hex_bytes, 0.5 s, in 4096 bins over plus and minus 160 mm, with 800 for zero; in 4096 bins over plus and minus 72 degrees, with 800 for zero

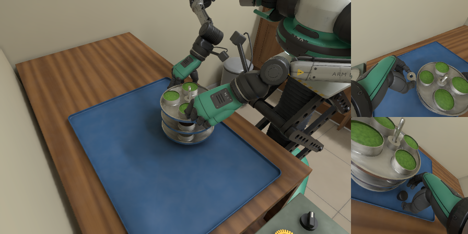R 30 526 674, 1 100 1, -89 1 -46, 49, tips 15 15 124, 23 79 126, 6 79 125, -10 40 66, -22 39 60. L 52 413 442, -22 87 45, 89 -1 46, 10, tips 16 -29 124, 15 -65 125, 7 -44 65, -10 -40 58, -21 -39 53. Camera 1410, -1 69 72, 100 1 0

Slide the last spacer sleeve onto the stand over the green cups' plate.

8008008008008008007F5800800800800800800800800800800800800800800800C7B96A7CD800800800FFF8008008008008008008017F37E67FF7F37F27F67E77E7
